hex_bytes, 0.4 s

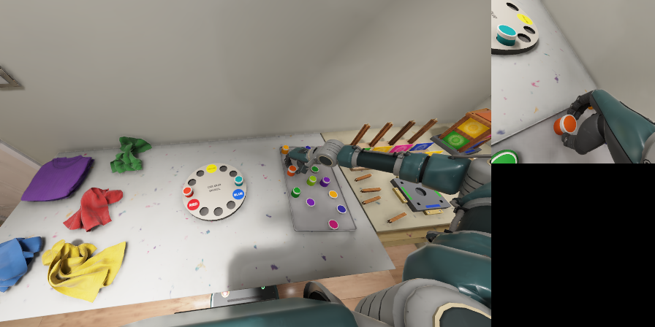R 214 604 439, 4 100 3, -58 -1 81, 32, tips 15 22 124, 24 70 126, 6 69 125, -10 43 56, -22 42 51. Base. Camera 653, 0 79 61, 100 0 0

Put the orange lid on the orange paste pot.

7FB7F787F7FB86B8008B27FE7B78008028508018008558008027F08347FB7F3827800800800
